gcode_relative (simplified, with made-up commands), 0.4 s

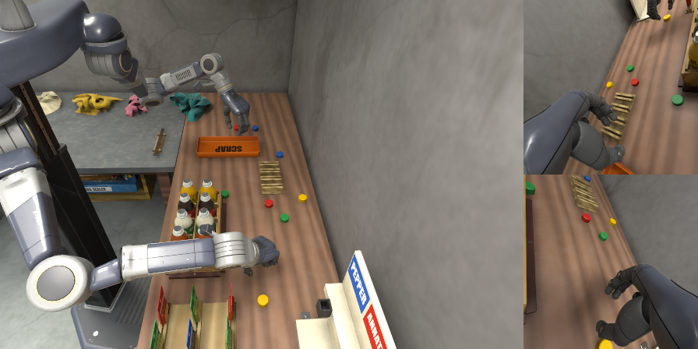R 583 -148 81, 1 0 -100, 50 87 1, 42, tips 15 18 124, 23 75 125, 6 76 125, -10 40 66, -21 40 59. L 426 332 200, 0 0 -100, -86 50 0, 37, tips 15 -21 124, 24 -73 125, 6 -73 125, -10 -41 66, -22 -39 60. Base. Camera 636 -624 834, -8 75 -66, 99 14 4

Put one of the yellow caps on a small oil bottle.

T1 G91 G1 X26.3 Y-53.9 Z-34.7 A0.0 B0.7 C4.3 S42.0
T2 G91 G1 X-0.1 Y-0.3 Z0.1 A0.0 B0.0 C0.0 S37.2
